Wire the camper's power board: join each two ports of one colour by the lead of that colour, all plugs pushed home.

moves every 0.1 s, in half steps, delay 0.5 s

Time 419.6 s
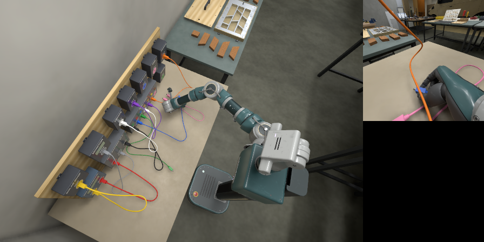C566 R523800425492578562599500513001t515535624i516557625m506544570r490540562l479540556e564713388

R507486454t505533484m500500497r500501498l500501498
R503482470
R500470487500498500500
R490446489501492502500m500501499r500501499
R481424483500484500500
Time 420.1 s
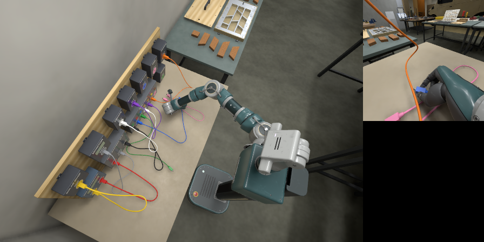C566 R523798420492578562599500514001t515535624i516557626m507544566r490541558l478541553e565712388

R469410473500472500500
R459406466500464500500r499502499
R456404464502462499500
R456404464502460499500
R453406463500458500500
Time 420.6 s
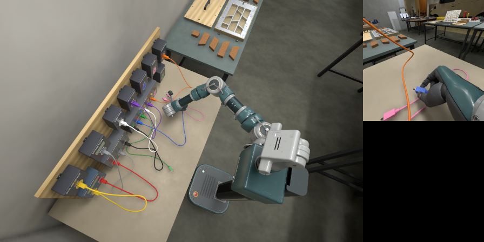C566 R522788414488578562598500518001t515535624i516557626m507545563r490542557l478541551e566706390

R453406463500460500500e510442497
R454406464500460500500e508442494
R452406465503460501500
R452404465503460501500
R451406464500458500500
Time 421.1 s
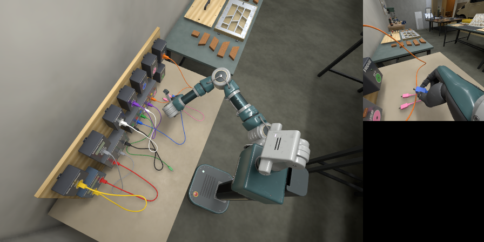C566 R510763405468578554586500550001t515535624i516557626m507545563r490543556l478541551e569691392

R448414470500460500500
R445426478500466500500
R443452492500476500500
R444480503501486502500
R460498508501494502500
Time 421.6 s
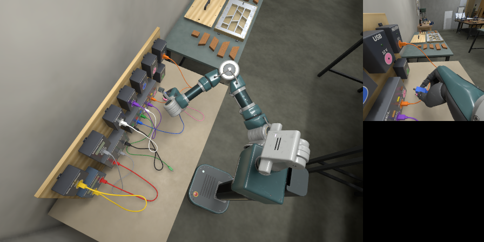C566 R496737395450578539561500579001t515535624i516557626m507545563r490543556l478541551e572676391

R478502506
R492500502
hold
hold
hold
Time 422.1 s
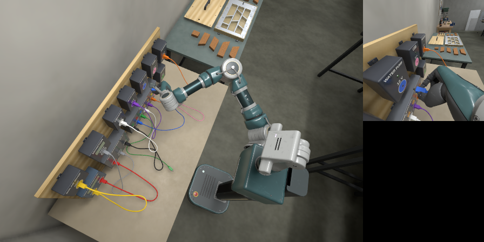C566 R480724392443578526541500591001t515535624i516557626m507545563r490543556l478541551e572670388

hold
hold
hold
hold
hold
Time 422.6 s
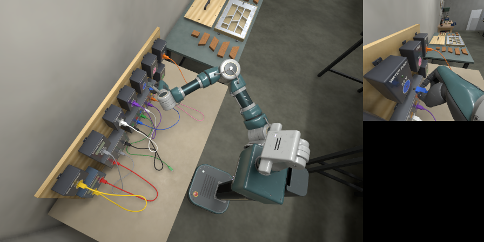C566 R478725393442578526541500591001t515535624i516557626m507545563r490543556l478541551e570670388

hold
hold
hold
hold
hold
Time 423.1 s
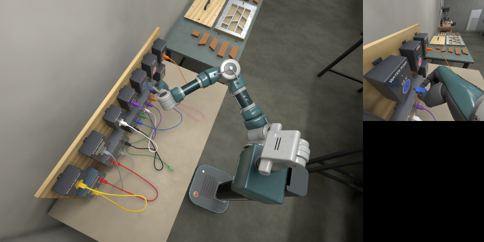C566 R478725393442577526541500591001t515535624i516557626m507545563r490543556l478541551e570670388

R492496502498504496500
R482492504497510495500
R481494502497508495500
R486496502499504498500
R490498503
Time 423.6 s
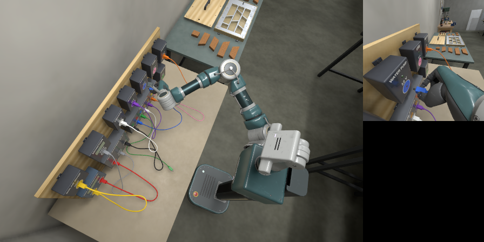C566 R478725393442577526541500591001t515535624i516557626m507545563r490543556l478541551e570670388

R493498503
R491498500
R490498498
hold
R498496496500500500500
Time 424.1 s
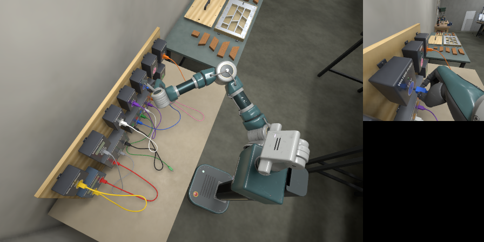C566 R474724395446580527546500589001t515535624i516557626m507545563r490543556l478541551e566670385

hold
R498498496
Rt506537480i508462476
R493498495503502501500t507541477i509459473
R487500495501504502500
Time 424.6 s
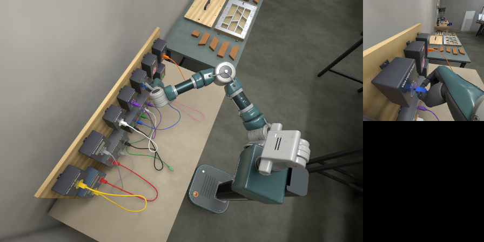C566 R472724396446580528546500589001t515535624i516557626m507545563r490543556l478541551e564671384

R484500494501504502500i510458472
R482502495501504502500
R485502496t508538478i511455470
hold
R490502498501498502500t508534481i511452469
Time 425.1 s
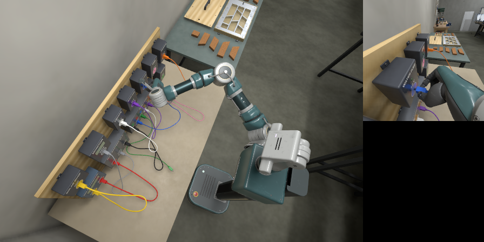C566 R472724396447580529547500588000t515536624i516558626m507545563r490543556l478541551e563671383

hold
hold
hold
R484502494
R476504492
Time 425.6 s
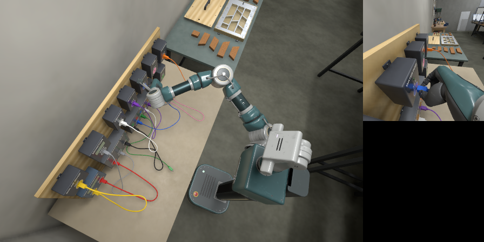C566 R471724396448579530550500587000t514540622i515562626m507545563r490543556l478541551e560672381

R471504490
R471504490t508534479i511451471
R475504494
Rt507529482i512447470
hold
hold
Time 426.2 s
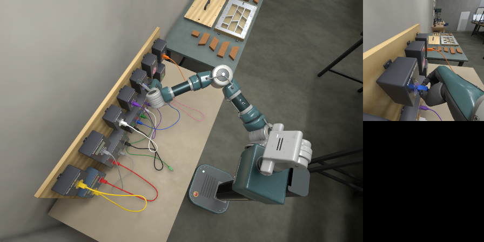C566 R470724395448579531550500586000t513542622i515564626m507545563r490543556l478541551e559672380

hold
hold
hold
hold
hold
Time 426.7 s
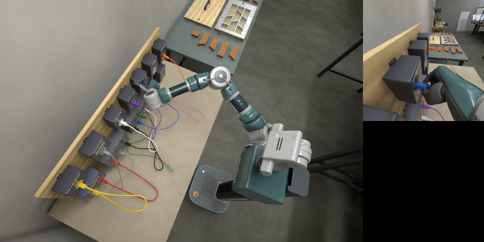C566 R468725394448579531551500586000t513550618i514571627m507545563r490543556l478541551e557673379

R498500496t507522486i511448474
R506500499t503510495i504474494
R506500499t499500500i500501500
R505498496t499500499i500502500
R508488494t500500499i500503499
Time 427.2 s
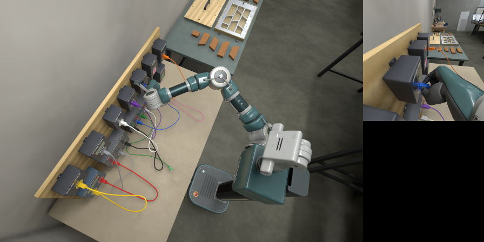C566 R467725394448579531551500586000t513550618i514571627m507545563r490543556l478541551e557673379

R517476494t500499499i500501499
R542464500501496502500t500497500i500502499e539474521
R568462507501492502500t500486504i500501500m500499505r500498504l500500503
R592476525500488500500t501483505i501497500m500499506r500499503l500499503
R602498537500486500500t502485504i501494499m500500506r500498507l501498506
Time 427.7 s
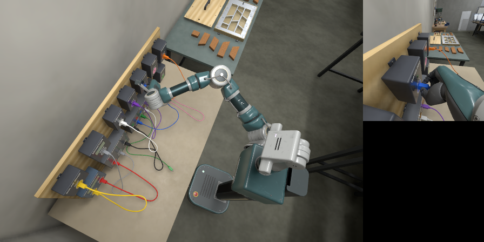C566 R468725394447579530549500587000t513548619i514573627m507545563r490543556l478541551e559672380

R603516544501484502500t502491502i501494499m500500506r500499504
R600528541501484502500t501495501i500496499m500500502r500500504l500500503
R597542535500484500500t500497501m499500502r500500502l500500502
R594552530500484500500m499500502r500500502
R590564525502484499500i500499500e617574526
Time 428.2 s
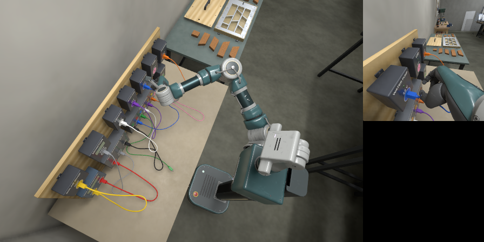C566 R481717397445579527544500590007t513537622i514574626m507544567r490542558l478541553e573667388

R586572521503486501500m500500502r500500501l501500501e612582515
R579580517500486500500r500499501e608580503
R573584514500486500500m500500501
R564592509500490500500r500499501
R555596504500492500500
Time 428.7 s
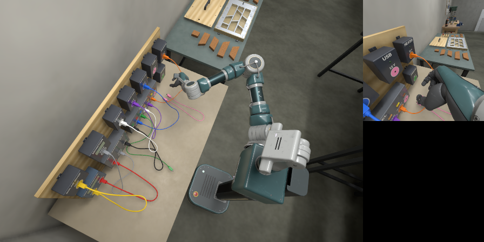C566 R506725407440578520532500595014t515527624i515568625m506544571r490541564l478540558e606677402

R539604499
R523604493
R503580488500502500500
R493548490500506500500
R490532494499506498500
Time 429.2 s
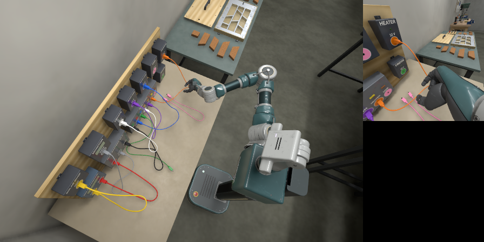C566 R528746412438578512519500598014t515526624i515568625m506543574r490540565l479539559e633696402

R490528494499506498500e433460508
R490530494499506498500e426458507
R487530495502506499500e437482504
R475552490502512499500
R455562489501520502500e389534496
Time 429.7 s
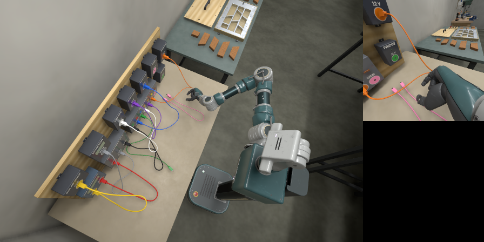C566 R534772411438578511518500598014t515526624i515568625m506543574r490540566l479539559e629698403

R443558488501522502500
R446542489500522500500
R461522492500516500500e459546489
R478510495500510500500
R496504500
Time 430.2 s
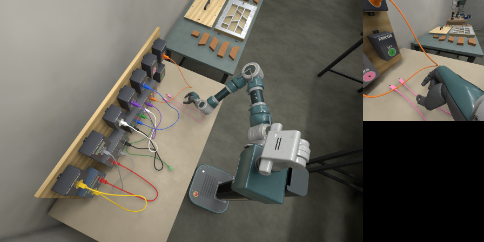C566 R530782411439578516525500597014t515527624i515568625m506543574r490540566l479539559e610694404

hold
R498498496500500500500
hold
hold
R495498503
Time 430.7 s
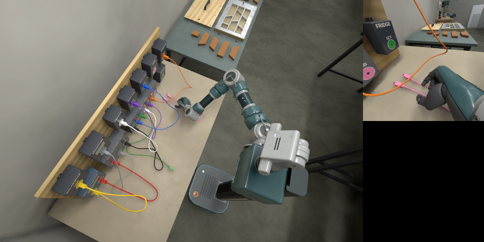C566 R518793409442578526540500591014t515527624i515568625m506543574r490540566l479539559e591704401

R486498509
R471500514500502500500
R459502520500504500500
R453502523
R452500525500502500500
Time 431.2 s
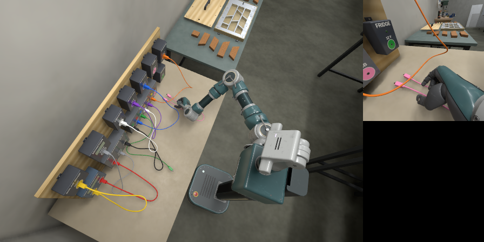C566 R517793409442578526541500591014t515527624i515568625m506543574r490540566l479539559e590704401

R455504526500504500500
R458512523
R466518517502502499500
R477522511
R488522503
